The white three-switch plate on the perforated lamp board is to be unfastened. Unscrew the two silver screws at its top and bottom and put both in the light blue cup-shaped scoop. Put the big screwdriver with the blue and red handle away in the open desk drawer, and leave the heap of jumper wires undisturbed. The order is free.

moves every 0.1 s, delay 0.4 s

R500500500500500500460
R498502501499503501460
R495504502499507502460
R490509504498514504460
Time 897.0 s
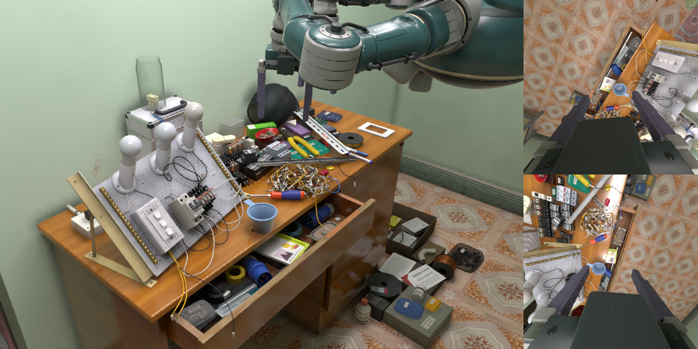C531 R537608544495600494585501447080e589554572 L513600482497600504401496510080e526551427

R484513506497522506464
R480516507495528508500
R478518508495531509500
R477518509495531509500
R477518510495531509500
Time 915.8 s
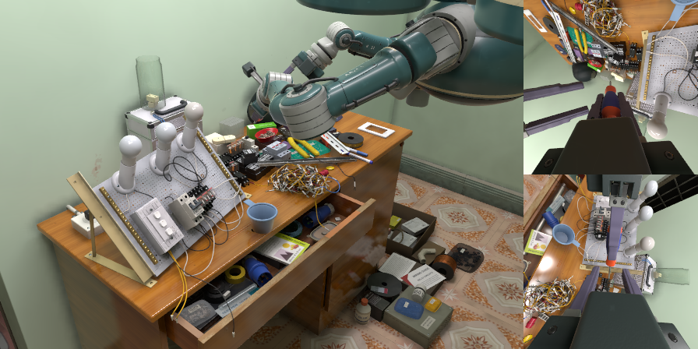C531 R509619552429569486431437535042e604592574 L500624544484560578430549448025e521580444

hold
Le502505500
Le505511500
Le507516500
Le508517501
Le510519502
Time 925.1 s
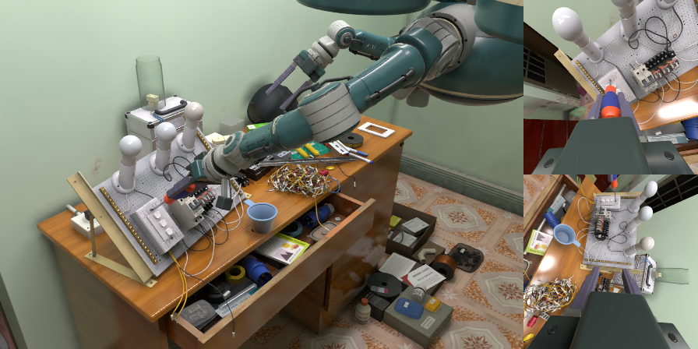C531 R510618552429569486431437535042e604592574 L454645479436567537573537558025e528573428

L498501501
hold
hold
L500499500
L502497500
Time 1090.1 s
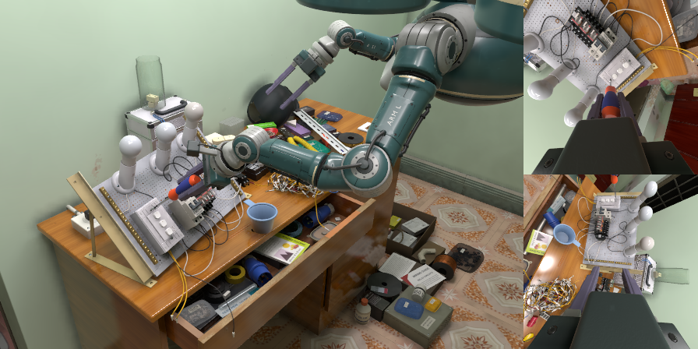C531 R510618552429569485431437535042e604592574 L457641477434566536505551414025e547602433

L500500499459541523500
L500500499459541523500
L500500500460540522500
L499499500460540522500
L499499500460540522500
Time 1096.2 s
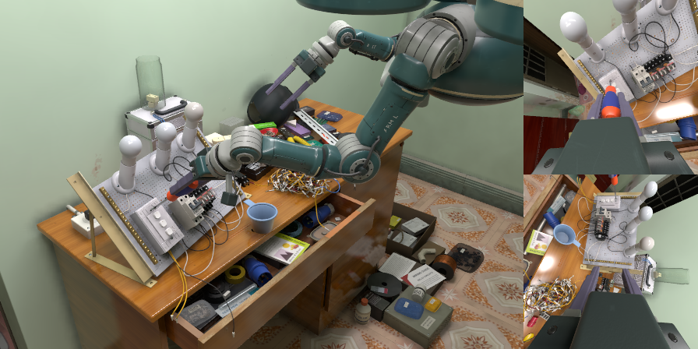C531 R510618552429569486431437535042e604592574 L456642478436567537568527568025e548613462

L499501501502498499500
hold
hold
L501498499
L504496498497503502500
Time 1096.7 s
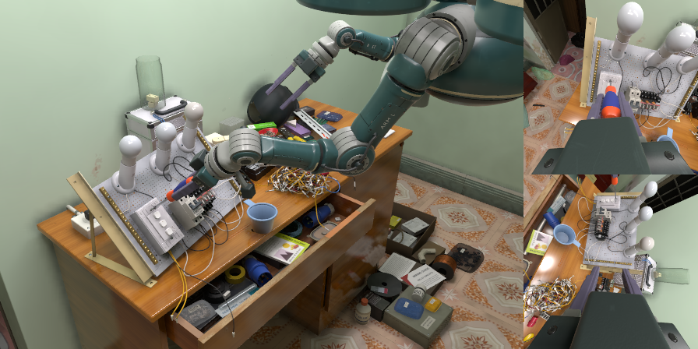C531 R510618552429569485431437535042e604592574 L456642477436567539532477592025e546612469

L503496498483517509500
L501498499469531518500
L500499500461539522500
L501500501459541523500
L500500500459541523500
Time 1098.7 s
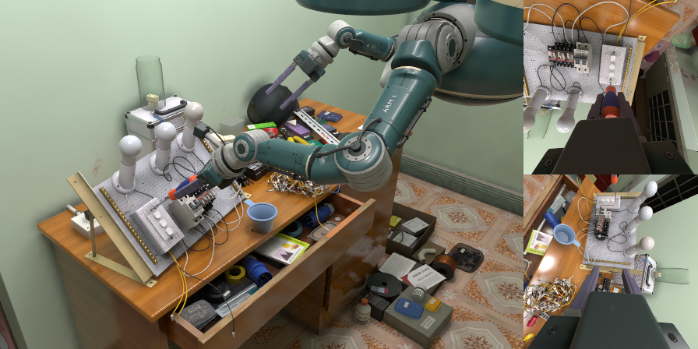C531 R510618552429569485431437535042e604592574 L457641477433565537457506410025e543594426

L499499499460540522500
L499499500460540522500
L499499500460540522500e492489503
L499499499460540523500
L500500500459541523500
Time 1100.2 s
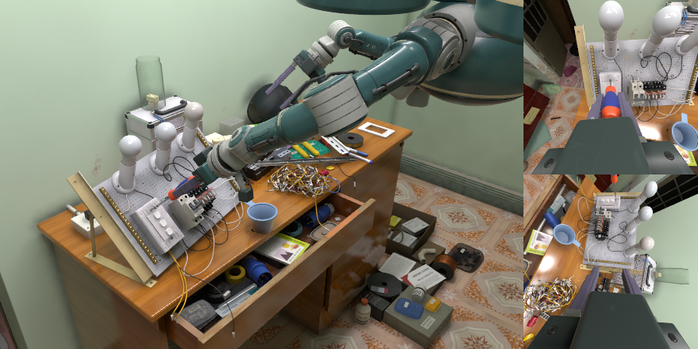C531 R510618552429569486431437535042e604592574 L457641477436567538555505583025e530569424

hold
hold
L499501501
L498502501
L498502501
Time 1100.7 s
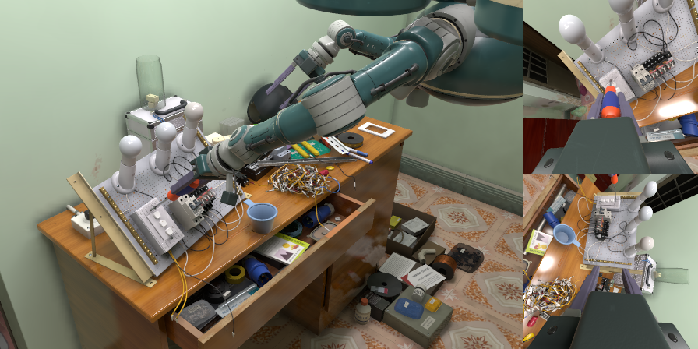C531 R510618552429569486431437535042e604592574 L456641477436567537573538557025e529569425

L498501501
hold
hold
L498501500516484491500
L498501500533467482500
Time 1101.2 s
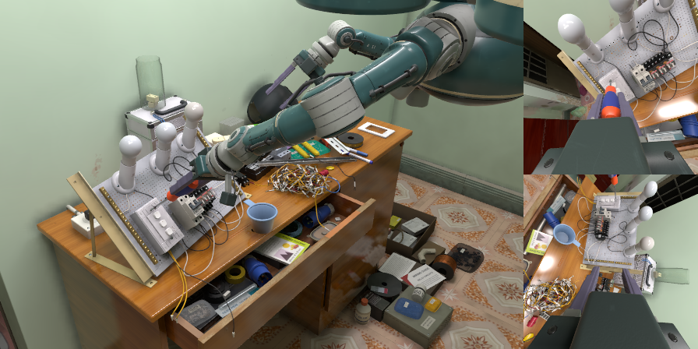C531 R510618552429569486431437535042e604592574 L456642478436567537573538557025e529570426

L499501500541459477500
L499501500541458477500
L499501500541459477500
L499501500541458477500
L499501500541459477500
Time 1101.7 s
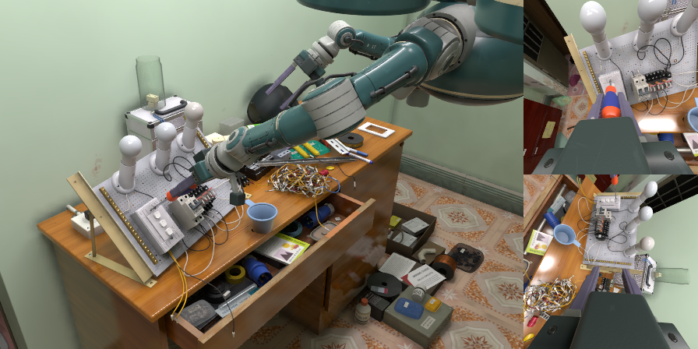C531 R510618552429569485431437535042e604592574 L456642478436567538556506583025e529570425

L499502501542458477500
L499502501542458477500
L499502501542458477500
L499502501541459477500
L499502501541459477500
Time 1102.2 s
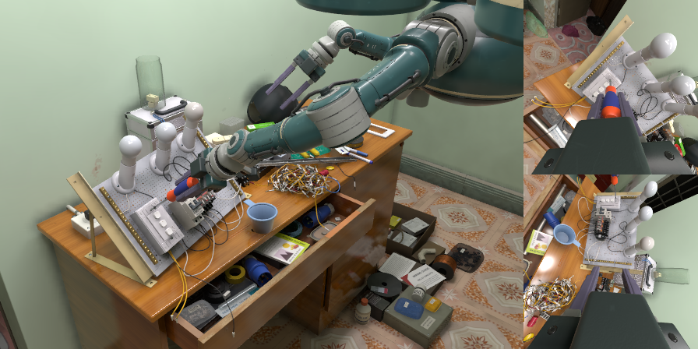C531 R510618552429569485431437535042e604592574 L456642477436566539479435573025e531573424

L499502501541459477500
L500502501541458477500
L500502502542458477500
L499501502542458477500
L499501501541459477500
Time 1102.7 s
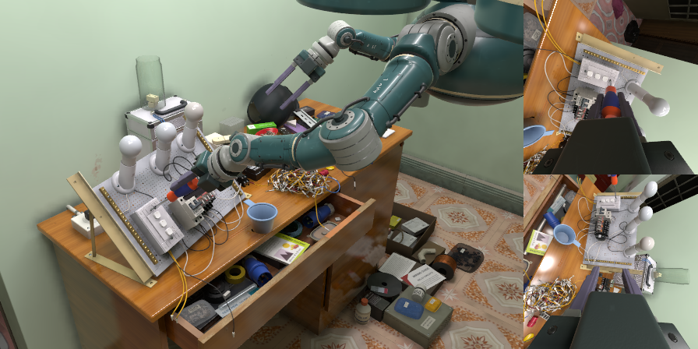C531 R510618552429569485431437535042e604592574 L456642477434565539426435482025e537582423

L499501502541459477500
L499501502541458477500
L499501502541458477500
L499501501541459477500
L499501501542458477500
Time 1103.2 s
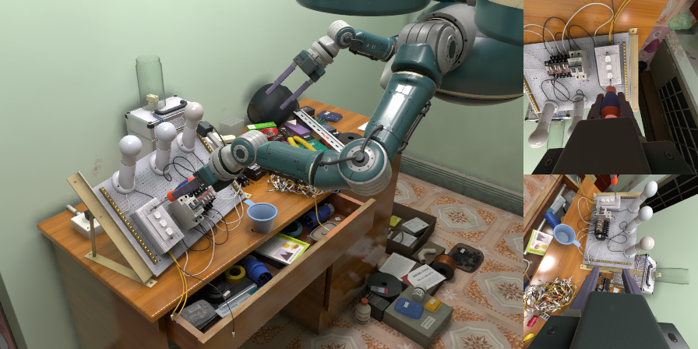C531 R510618552429569486431437535042e604592574 L456642478434565537456506410025e545599430

L499501501542458477500
L498500501541459477500
L498500501541459477500
L498500501541459477500
L498501501541458477500
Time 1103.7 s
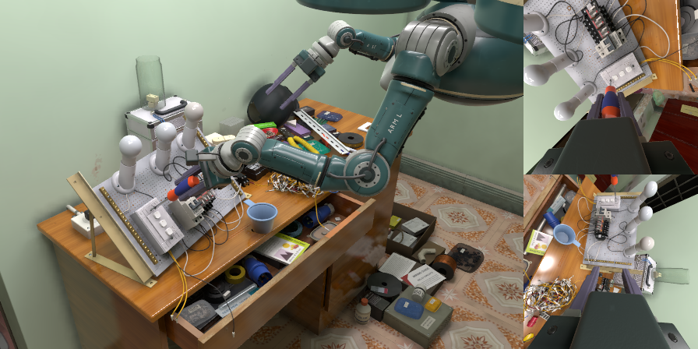C531 R510618552429569486431437535042e604592574 L456642478434566536536569438025e549610445

L498501501541459477500e496500518
L499501500542458477500e497499508
L498501500541459477500e498499506
L498501500542458477500
L499501500539461479500
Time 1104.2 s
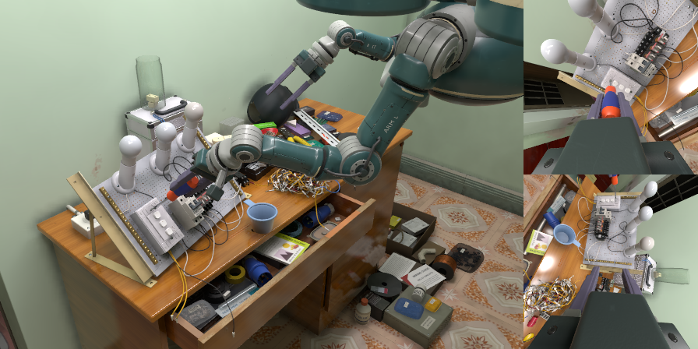C531 R510618552429569486431437535042e604592574 L456642478436568536577554534025e548613461

L499501501525475486500
hold
hold
hold
L502499500
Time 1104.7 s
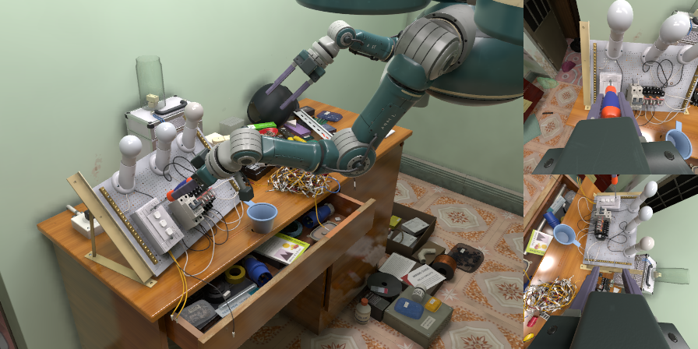C531 R510618552429569486431437535042e604592574 L456642477436567538537482591025e547612468

L504497498498502502500
L504496498484516509500
L501498499469531517500
L500499500461539522500
L500500500459541523500
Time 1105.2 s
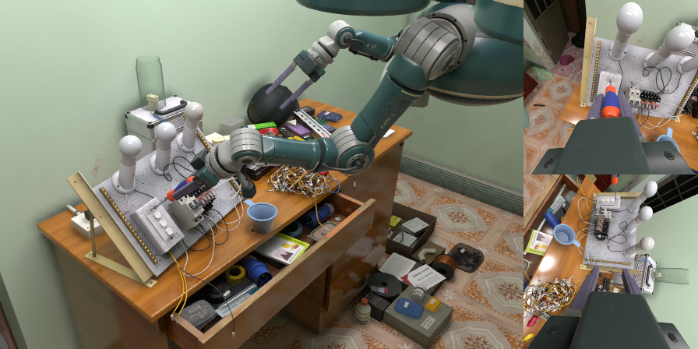C531 R510618552429569486431437535042e604592574 L456641477436567539533478592025e547612470

L501500500460541523500
L500500500460541523500
L501500501460541523500
L501499501459541523500
L501500500460541523500
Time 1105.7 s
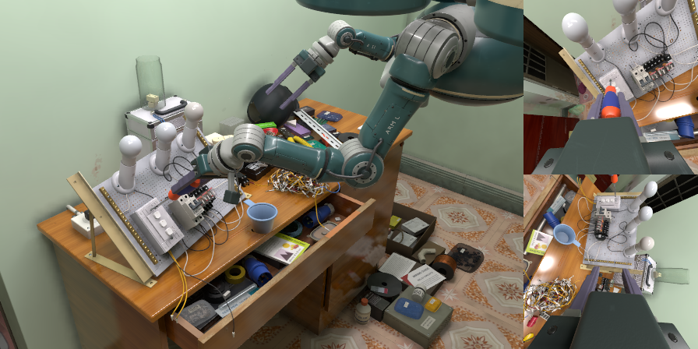C531 R510618552429569485431437535042e604592574 L457641477436568537574542552025e549613459

L500500500460541523500
L500500499460541523500
L500500500460540523500
L500500500460540522500
L500500500459541523500e488472475
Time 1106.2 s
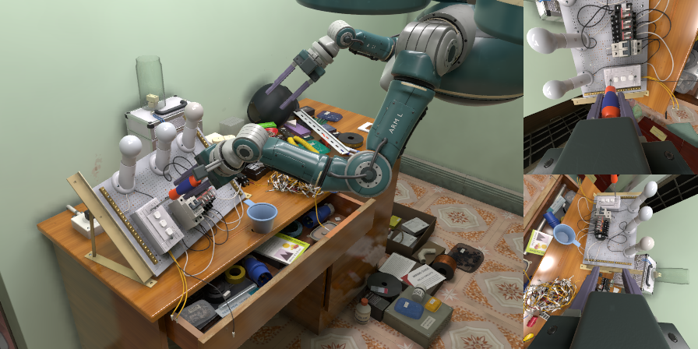C531 R510618552429569485431437535042e604592574 L457641477434567536550574455025e550609442

L500500499459541523500
L500500499460541523500
L500500499460541523500
L500500499459541523500
L500500499459540522500
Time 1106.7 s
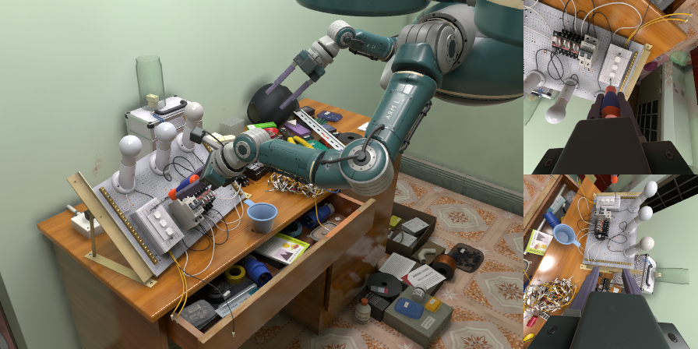C531 R510618552429569485431437535042e604592574 L457641477433565536472523407025e546598428

L499499500460540522500
L499499500460540522500
L500499499459541523500
L500499500459541523500
L499499500460540522500
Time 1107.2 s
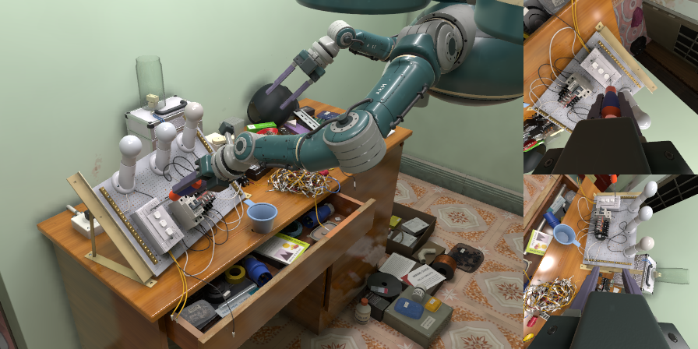C531 R510618552429569486431437535042e604592574 L457641477433564538425446462025e538583422

L499499500460540522500
L500499500460540522500
L500499500459541523500
L500500500459541523500
L500500500459541523500
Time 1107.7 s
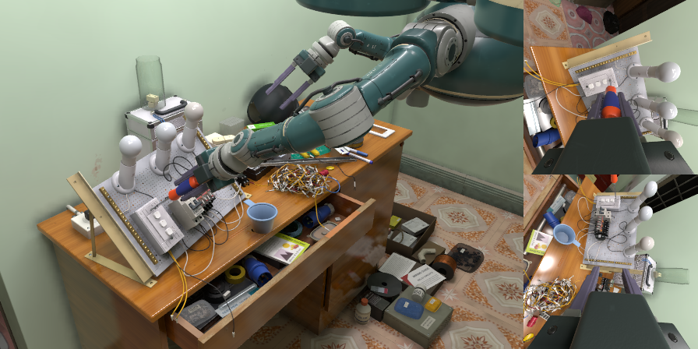C531 R510618552429569486431437535042e604592574 L457641477435565539463428558025e532572423

L500500501459540522500
L500499501459541523500
L500499501462538521500
L499501501475525514500
L498502502490510506500
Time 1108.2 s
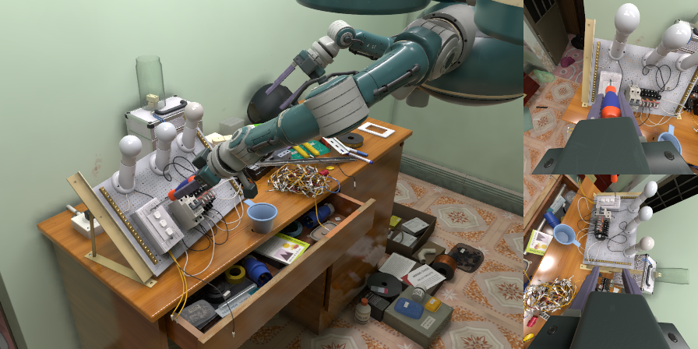C531 R510618552429569486431437535042e604592574 L457641477436567538542489590025e530569424

hold
hold
hold
L499501500
L498502501
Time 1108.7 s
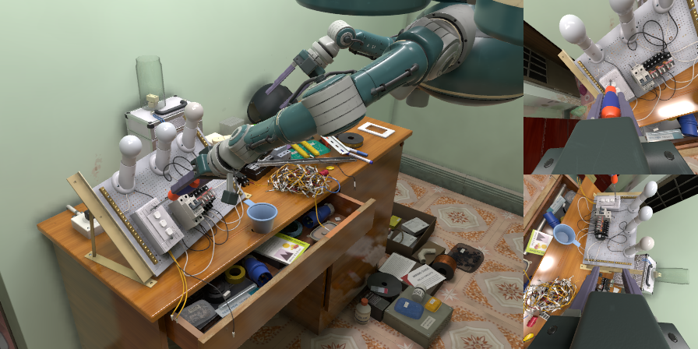C531 R510618552429569486431437535042e604592574 L457641477436567537573537558025e529569425

L497502501
L498501501
hold
hold
L498501500516484491500
L498501500532468482500
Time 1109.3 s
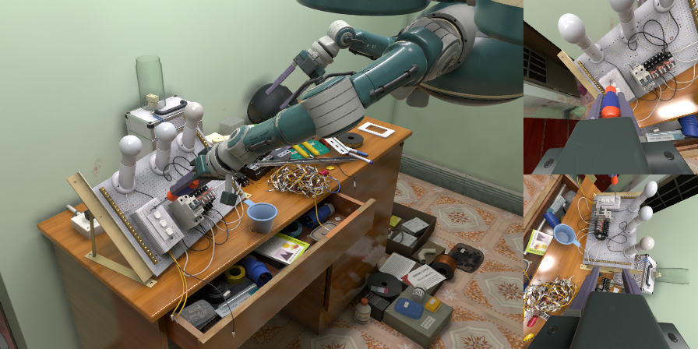C531 R510618552429569486431437535042e604592574 L456642478436567537573537558025e529570425

L499501500541459477500
L499501500541458477500
L499501500541458477500
L499501500541458477500
L499501500542458477500
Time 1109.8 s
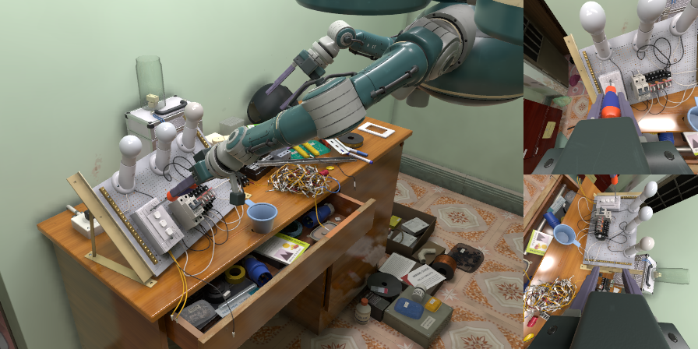C531 R510618552429569485431437535042e604592574 L456642477437567538557506582025e529570425

L499502500541459477500
L499502501542458477500
L499502501541458477500
L499502501542458477500
L499502501541459477500
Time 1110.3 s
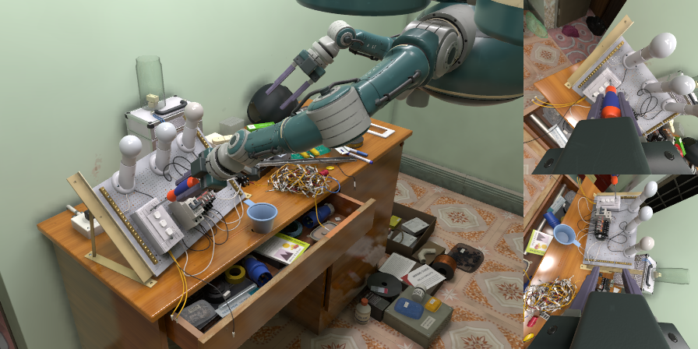C531 R510618552429569485431437535042e604592574 L456642477436566539479435573025e531573424

L499502501541459478500
L499502501542458477500
L499502501542458477500
L499501502542458477500
L499501502541458477500
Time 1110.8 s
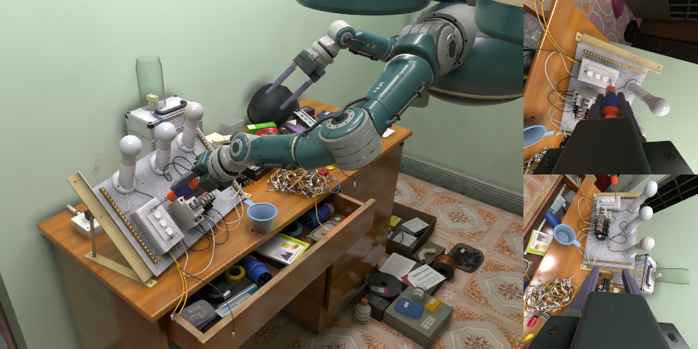C531 R510618552429569485431437535042e604592574 L456642477434565539426435483025e536582423

L499501502541459477500
L499501502541459477500
L499501502541458477500
L499501502541458477500
L499501501541459477500
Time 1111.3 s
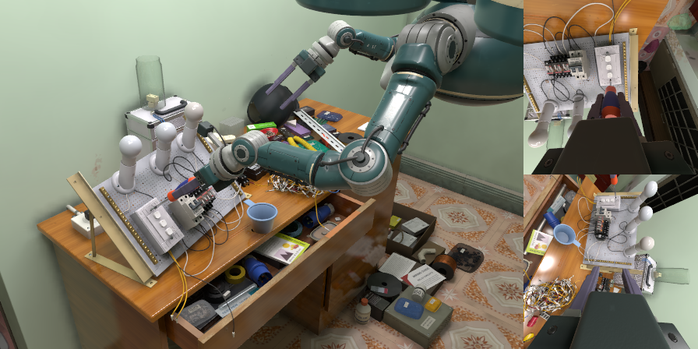C531 R510618552429569486431437535042e604592574 L456642478433565537457506410025e545599429

L498501501542459477500
L498500501542459477500
L498500501542458477500
L498500501541458477500
L498500501541458477500
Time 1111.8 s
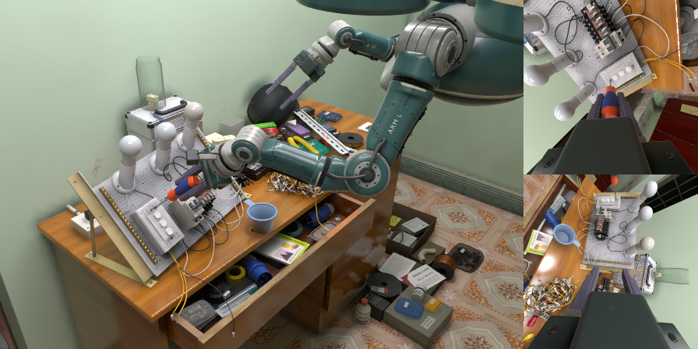C531 R510618552429569486431437535042e604592574 L456642478434566536536569437025e550610444

L498501501541459477500e496499521
L499501501542458477500e497499508
L499501500542459477500e498499504
L498501500542458477500
L498501500539462479500
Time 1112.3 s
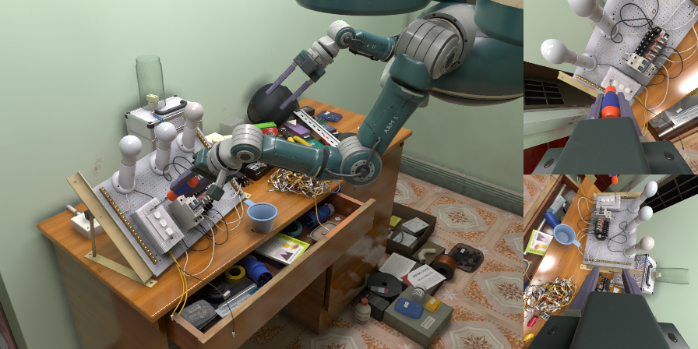C531 R510618552429569486431437535042e604592574 L456641478436568536577555534025e549613461

L499501501525475486500
hold
L499501501502498499500
hold
hold
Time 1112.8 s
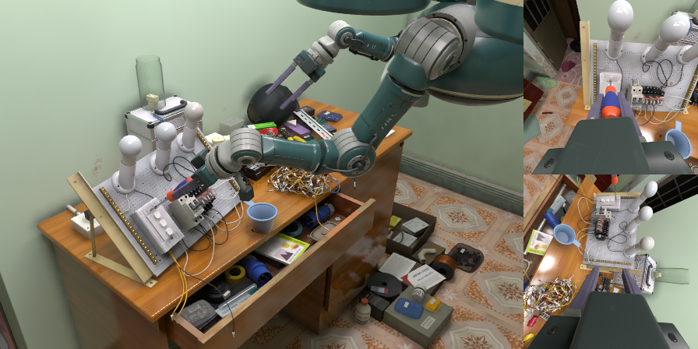C531 R510618552429569486431437535042e604592574 L456642477436567539537482591025e547612468

L501498500
L504496499497502501500
L504496498484516509500
L502498499469531517500
L500500499461539522500
L500500501460541523500
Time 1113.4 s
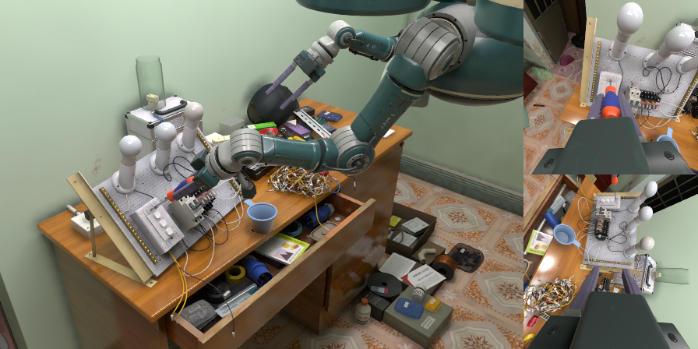C531 R510618552429569486431437535042e604592574 L456641477436567539533478592025e547612470

L500500501460542523500
L500499501460541523500
L500500500460541523500
L501500500460540523500
L501500500459541523500
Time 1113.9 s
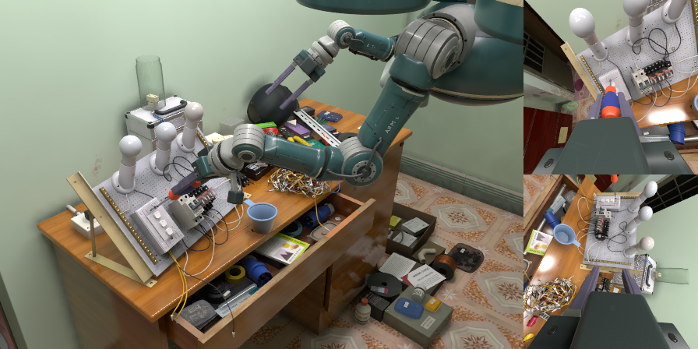C531 R510618552429569485431437535042e604592574 L457641477436567537572535561025e549613458

L501500500460541523500
L500500500460541523500
L500500500460540522500
L500500500460540522500e490474472
L500500499460541523500
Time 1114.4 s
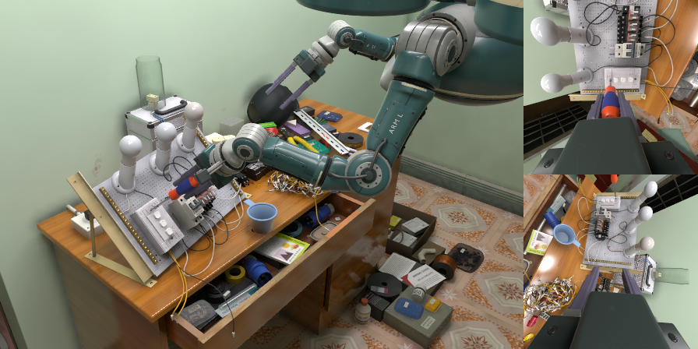C531 R510618552429569485431437535042e604592574 L457641477435567535557574464025e550609442

L500500499459541523500
L500500499459541523500
L500500499459541523500
L500500499459541522500
L500499500460540522500
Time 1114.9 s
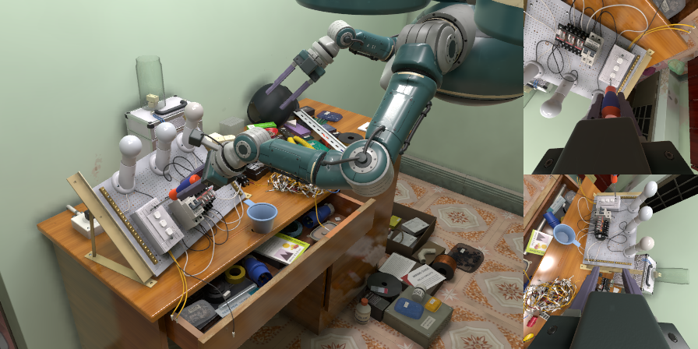C531 R510618552429569485431437535042e604592574 L457641477433565536480531407025e546597428

L499499499460541522500
L500499499460541522500
L499499499460540522500
L500499500460540523500
L499499500460541523500
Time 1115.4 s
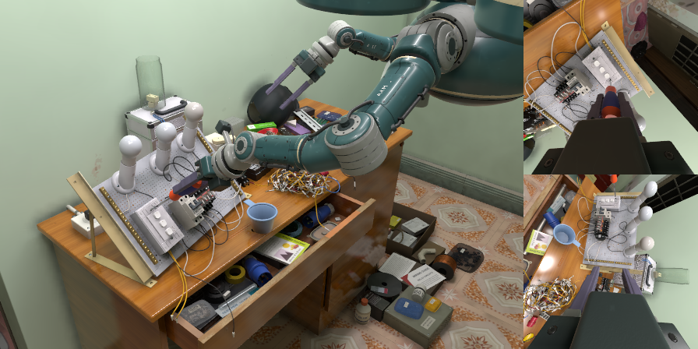C531 R510618552429569486431437535042e604592574 L457641477433564538427452452025e538582422

L500500500459541523500
L499499500459540523500
L500499501459540522500
L500499500459541522500
L500500500459541523500
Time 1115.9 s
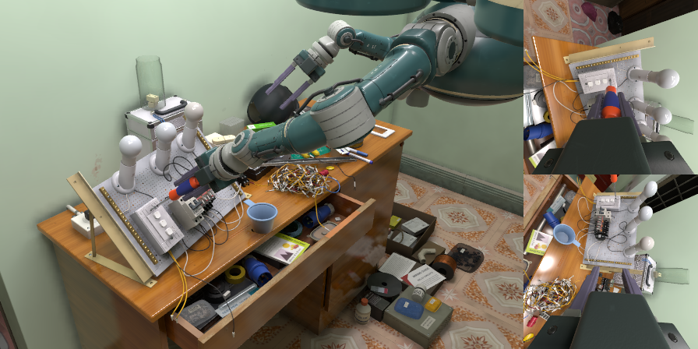C531 R510618552429569486431437535042e604592574 L457641477435565540456425550025e532572423

L500500500459541523500
L500499501459541523500
L500499501462538521500
L499501501475525514500
L498502502
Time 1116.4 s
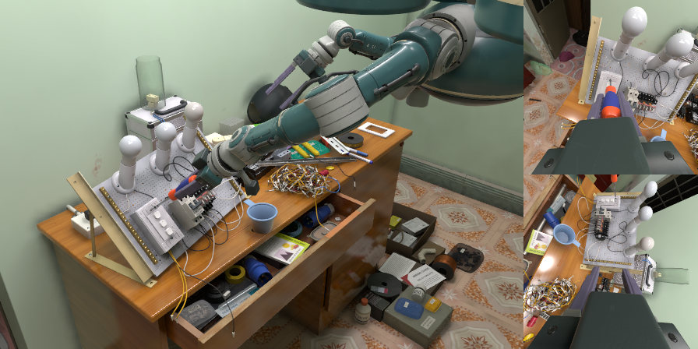C531 R510618552429569486431437535042e604592574 L457641477436567539535480592025e530569424

hold
hold
L500500500500500500500
hold
hold
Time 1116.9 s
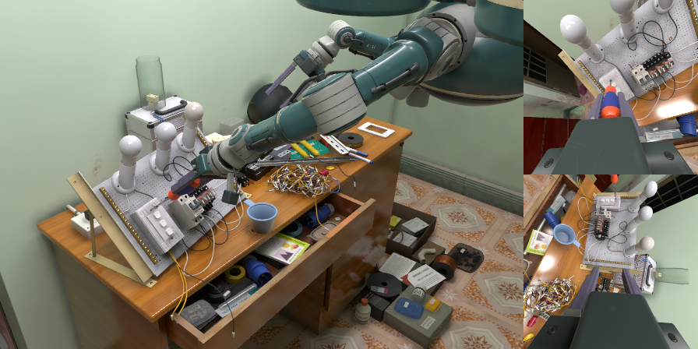C531 R510618552429569486431437535042e604592574 L457641477436567537573537558025e529569425

L499501500
L498501501
L497502502
hold
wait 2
L499501500516484491500
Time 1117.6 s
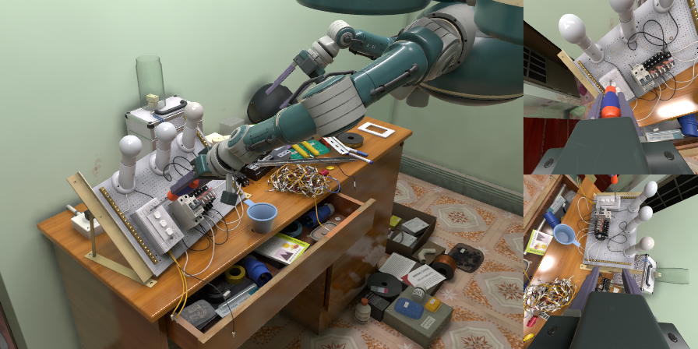C531 R510618552429569486431437535042e604592574 L456641478436567537573537558025e529569425

L499501500533468482500
L499501500541459477500
L499501500541458477500
L499501500541458477500
L499502500541459477500
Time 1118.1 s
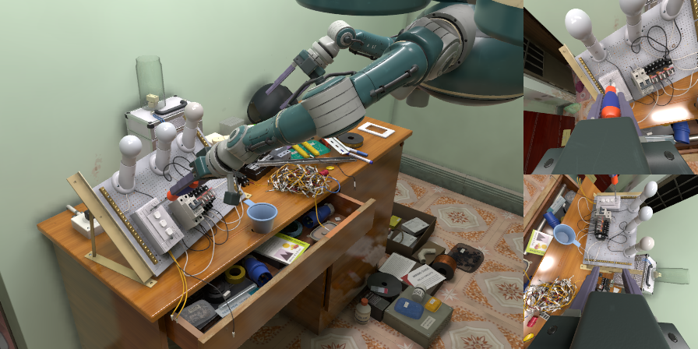C531 R510618552429569485431437535042e604592574 L456641478436567538566522572025e529570425

L499502500542458477500
L499502501541458477500
L499502501541458477500
L499502501542459477500e512522498
L500502501542459477500
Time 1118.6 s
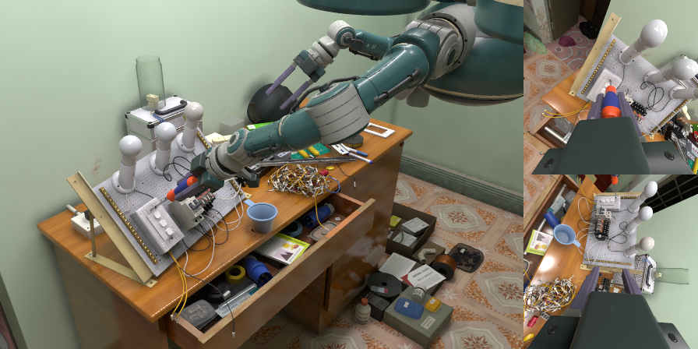C531 R510618552429569485431437535042e604592574 L456642477436566539496446584025e531572424

L500502501542458477500
L499501501541458477500
L499501501541459477500
L499501502541459477500
L500501502541459478500
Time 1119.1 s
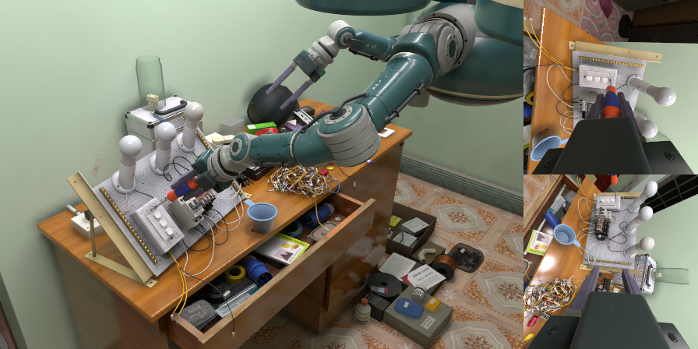C531 R510618552429569485431437535042e604592574 L456642477434565539431428502025e536580423

L500501502541459478500
L499501501541459477500
L499501502541459477500
L499501502541458477500
L499501502541458477500
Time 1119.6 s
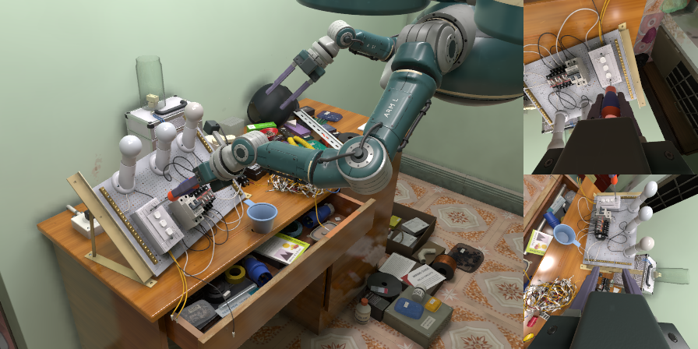C531 R510618552429569486431437535042e604592574 L457642477433565537444489418025e545597428

L498500501541459477500
L498500501542459477500
L498500501542458477500
L498500501541458477500
L498500501541459477500
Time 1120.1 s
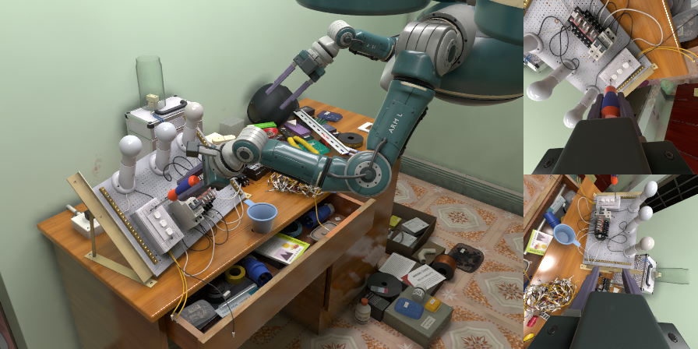C531 R510618552429569486431437535042e604592574 L457642478434566535520561424025e550609442

L498501501541459477500e495500527
L498501501541459477500e496499515
L498501500541459477500e497499505
L498501500541459477500e498499501
L498501500542458477500
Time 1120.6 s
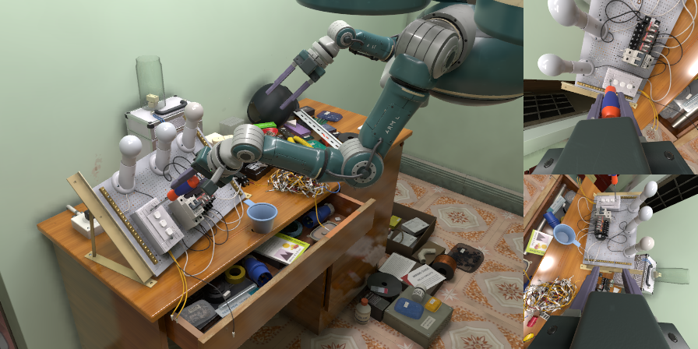C531 R510618552429569486431437535042e604592574 L456641478436567536575564514025e549613459

L499501500539461478500
L499501501525475486500
L499501501510490494500
hold
hold
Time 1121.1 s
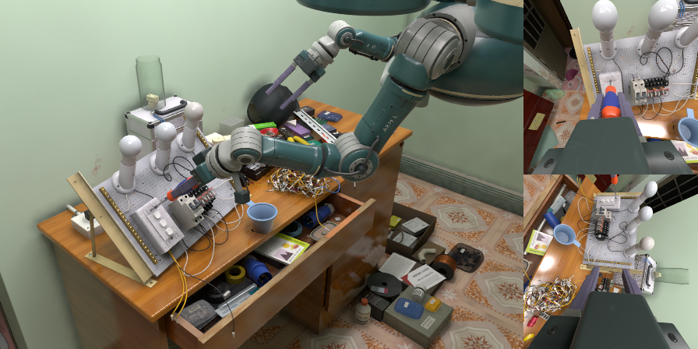C531 R510618552429569486431437535042e604592574 L456641477436567538548495588025e548613464

L501498500
L504496498497503502500
L504496498484516509500
L501498499469531518500
L499499500460540522500
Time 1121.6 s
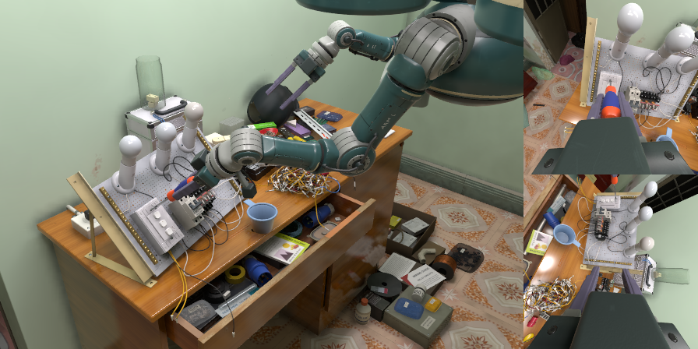C531 R510618552429569485431437535042e604592574 L456641477436567539532477592025e547612469

L500500500460541523500
L501500500460540523500
L501500500460540523500
L500499501459541523500
L500500501459541523500
